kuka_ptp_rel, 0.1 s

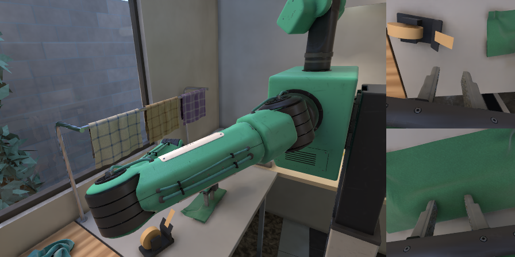R joints 32 10 -69 92 34 -95 65, 439 34 26, -1 -1 -100, 4 -100 1, 43. L joints 69 62 -91 126 71 -80 52, 433 271 202, 0 -1 -100, -23 -97 1, 35. Torso joints 793. Base. Camera -40 773 730, 56 -75 -34, -81 -58 -5

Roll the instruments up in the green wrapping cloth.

R: PTP_REL {A1 -0.02, A2 0.01, A3 -0.01, A4 -0.10, A5 -0.02, A6 0.10, A7 -0.05}
